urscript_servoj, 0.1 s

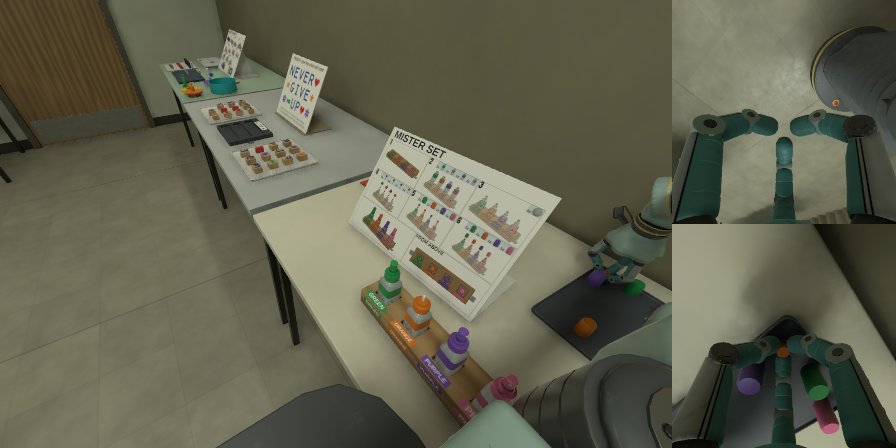R joints 100 95 -126 40 -94 77 -98, 159 -859 22, 3 -13 -99, -95 -31 1, 10, tips 0 -13 145, 11 6 145, -12 6 145. L joints 95 59 -77 122 -126 130 -84, 398 286 206, 0 1 -100, -19 -98 -1, 15, tips 0 16 132, 14 -8 132, -14 -8 132. Torso joints 283. Base. Camera 96 -46 569, 66 -40 -64, -52 -86 0
servoj([1.7367, 1.6652, -2.1919, 0.6904, -1.6442, 1.3501, -1.7021]) # right
rq_move(237) # right
set_thumb([0.000, -0.013, 0.145]) # right
set_index([0.011, 0.006, 0.145]) # right
set_middle([-0.012, 0.006, 0.145]) # right
servoj([1.6574, 1.0337, -1.3409, 2.1228, -2.1961, 2.2730, -1.4647]) # left
rq_move(228) # left
set_thumb([0.000, 0.016, 0.132]) # left
set_index([0.014, -0.008, 0.132]) # left
set_middle([-0.014, -0.008, 0.132]) # left
set_torso([0.283])
set_base([0.000, 0.000, 0.0000])

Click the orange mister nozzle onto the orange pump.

servoj([1.7363, 1.6680, -2.1847, 0.6949, -1.6530, 1.3530, -1.7001]) # right
rq_move(255) # right
set_thumb([0.000, 0.001, 0.138]) # right
set_index([-0.008, -0.005, 0.133]) # right
set_middle([0.007, -0.005, 0.133]) # right
rq_move(227) # left
set_thumb([0.000, 0.015, 0.132]) # left
set_index([0.014, -0.007, 0.133]) # left
set_middle([-0.014, -0.008, 0.133]) # left
set_base([0.000, 0.000, -0.0003])
